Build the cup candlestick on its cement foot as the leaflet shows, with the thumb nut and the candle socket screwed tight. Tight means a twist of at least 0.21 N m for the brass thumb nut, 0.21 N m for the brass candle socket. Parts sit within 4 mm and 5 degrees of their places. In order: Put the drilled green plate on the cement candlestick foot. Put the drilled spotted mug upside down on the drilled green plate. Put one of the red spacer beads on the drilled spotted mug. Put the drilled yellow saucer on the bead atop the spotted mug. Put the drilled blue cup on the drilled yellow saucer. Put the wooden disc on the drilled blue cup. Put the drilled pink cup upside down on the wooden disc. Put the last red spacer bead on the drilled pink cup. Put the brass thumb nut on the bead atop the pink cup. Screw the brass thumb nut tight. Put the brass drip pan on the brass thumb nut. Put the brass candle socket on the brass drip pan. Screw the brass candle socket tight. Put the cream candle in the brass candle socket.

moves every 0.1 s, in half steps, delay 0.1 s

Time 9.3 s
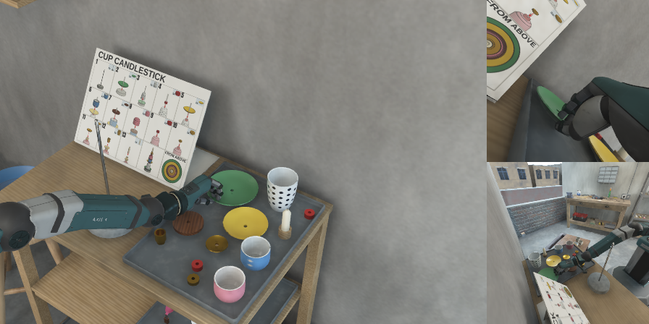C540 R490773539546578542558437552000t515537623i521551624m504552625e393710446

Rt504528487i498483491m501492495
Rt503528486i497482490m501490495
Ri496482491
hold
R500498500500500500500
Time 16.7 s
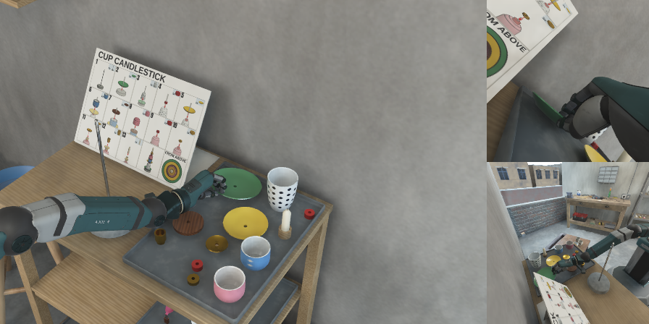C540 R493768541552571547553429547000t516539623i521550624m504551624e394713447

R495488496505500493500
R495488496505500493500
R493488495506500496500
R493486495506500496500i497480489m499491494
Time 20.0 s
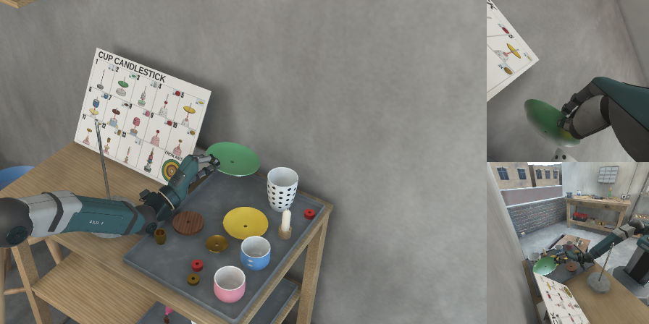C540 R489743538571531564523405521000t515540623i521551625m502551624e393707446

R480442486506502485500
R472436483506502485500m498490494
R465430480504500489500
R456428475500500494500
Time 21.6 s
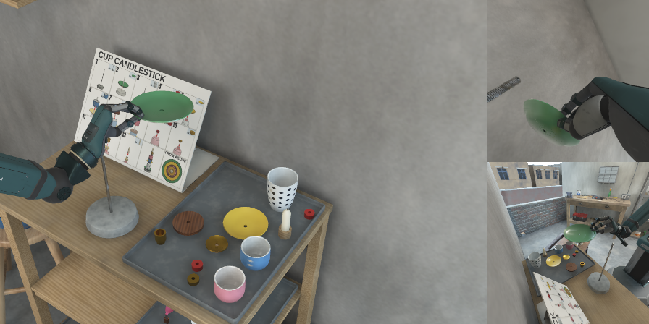C540 R445688514572521566507403522000t515540623i521551625m501551624e360650420

R408492483505488498500
R411500486506488496500
R415508488508488496500
R421512490507488498500
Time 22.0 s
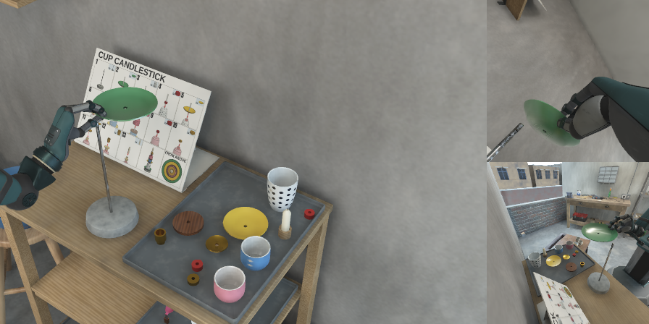C540 R425686510568517572504402519000t515539623i521551625m503551624e350644414

R436512493505490498500
R455508496504492500500
R474504501
hold
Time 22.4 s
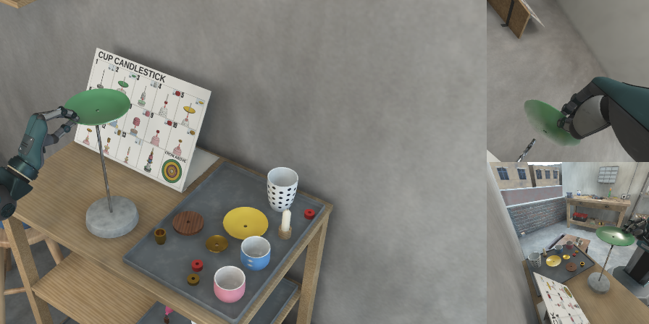C540 R412688507563513577502401516000t515539623i521551625m503551624e347643412

R497500501501500498500i498477487
hold
R500500500
R500502500
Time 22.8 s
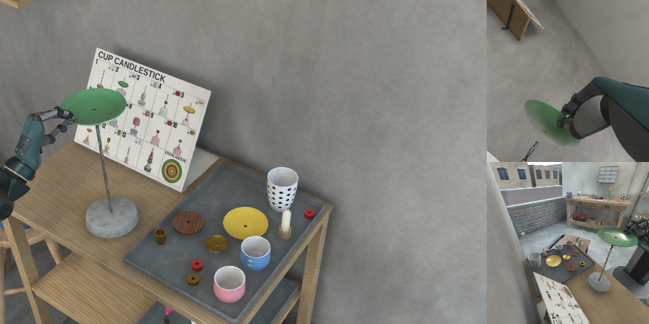C540 R411688508562513577501401515000t515539623i521551625m503551623e347643412

R502510501499500502500
R502518501
R503522499501498503500
R501522498
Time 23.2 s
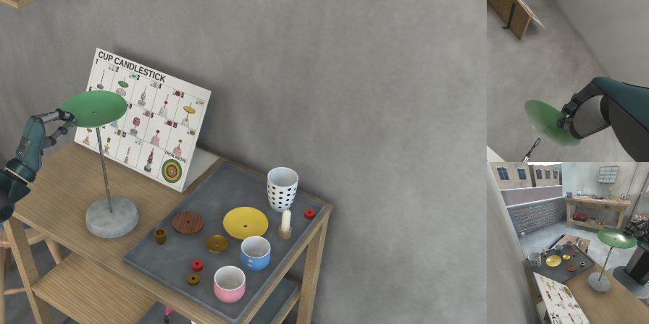C540 R411690508562514577502401516000t515539623i520551625m503551623e347644413

R501520498t502523490
R500518500500500500500
R500516500
R500514500
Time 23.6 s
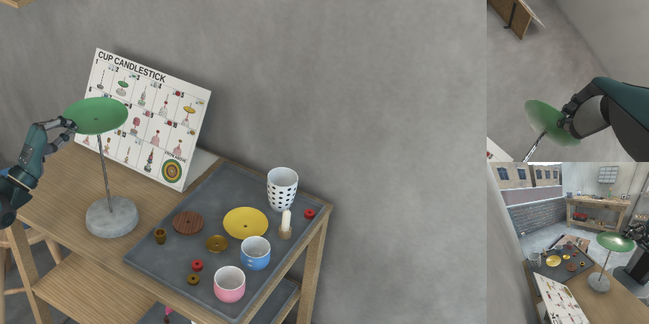C540 R411694508561514578503401515000t515539623i520551625m503550623e349645416

R500508500
hold
hold
hold
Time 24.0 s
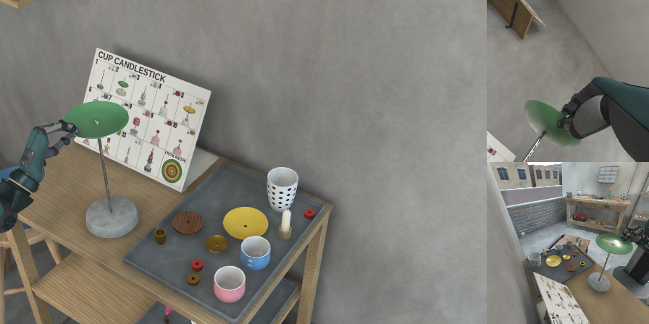C540 R411697508561514578503401516000t515539623i520550625m503550623e350646417

R500512500
R500526500
R500532500
R500526500
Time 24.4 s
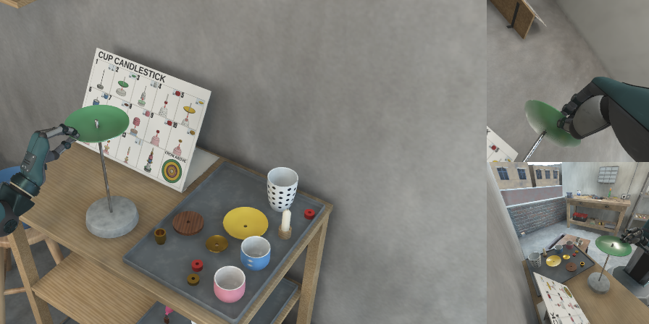C540 R411700508561514578503401516000t515539623i520550625m503550623e352647419

R500516500
R500506500
hold
hold
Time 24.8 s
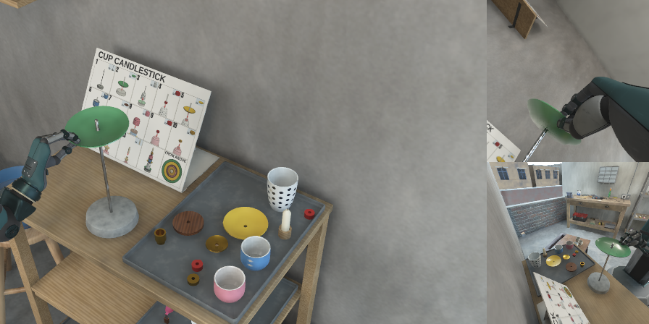C540 R411703508561514578503401515000t515539623i520550625m503550623e354648422

R500492500
R500486500
hold
R498498499
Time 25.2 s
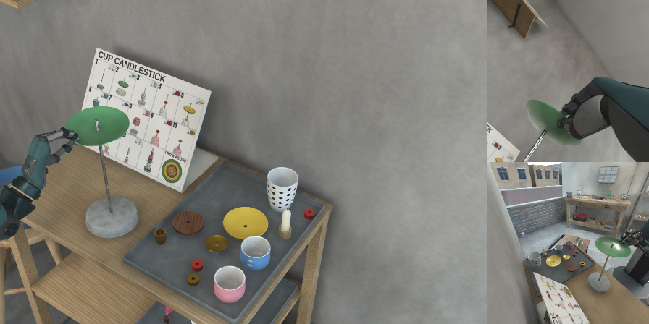C540 R411701508561514578503401516000t515539623i520550625m503550623e353648421

R498506499
R500510500
R500508500
hold
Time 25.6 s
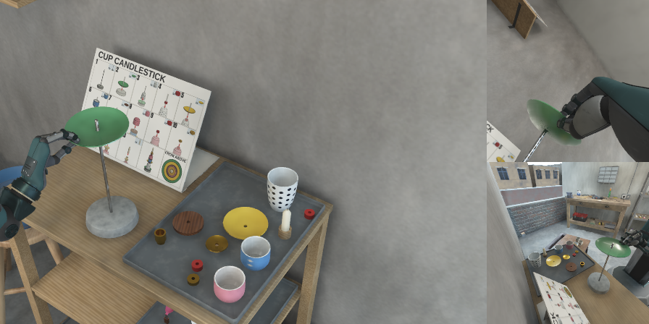C540 R411703508561514578503401516000t515539623i520550625m503550623e353648421

hold
hold
R502518501494500504500
R501540503488500510500
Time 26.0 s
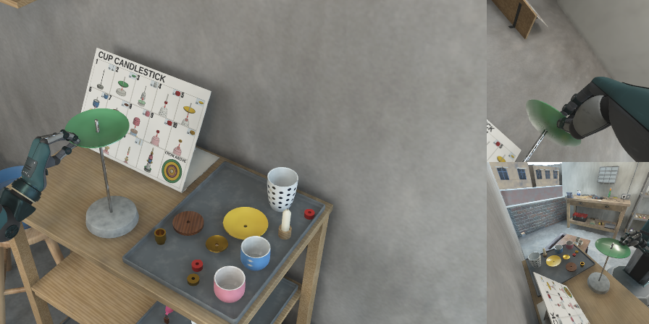C540 R411703508561515578504401516000t515539623i520550625m503550623e354648422

R501562503485500511500
R501574503486500510500
R502580501488500508500
R502580501491500507500t501523490i498476487
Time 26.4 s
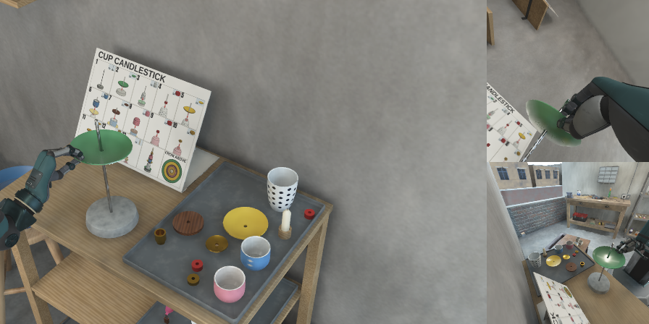C540 R411720508559529575512405527000t515539623i520550625m503550623e357652427

R501580503491500507500
R503582503491500507500
R501580503492500505500
R502580501492500505500
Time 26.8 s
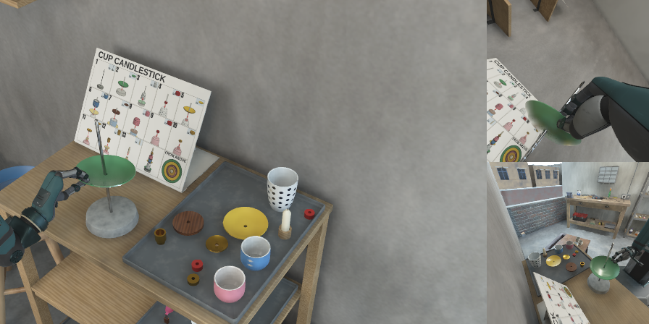C540 R412736509558536573516407533000t515538623i521550625m503550623e362658434

R502580501492500505500
R502578501494500504500
R502570501497500503500
R500560500497500503500
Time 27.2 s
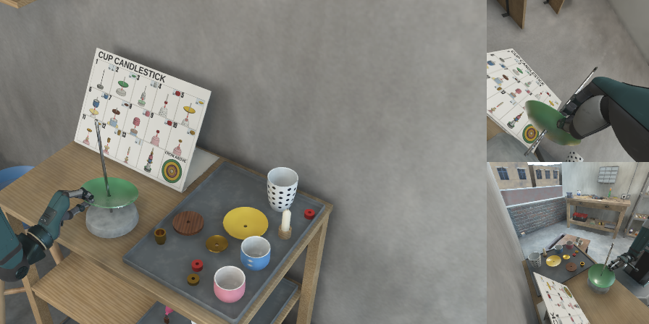C540 R412754509556542571520410538000t515538623i521550625m503550623e370671444

R500542500494500504500i498476486
R500528500492500504500
R498520499492500505500
R499516497491500507500
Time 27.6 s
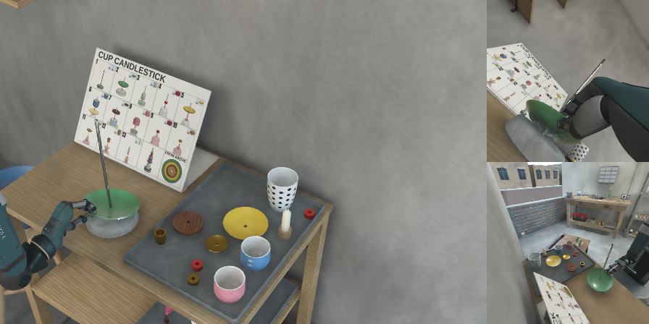C540 R412761509555546569522412542000t515538623i520549625m503550623e371675446

R499512497491500507500
R498512499491500507500
R498512499491500507500t502525489i499478487
R500510500492500505500
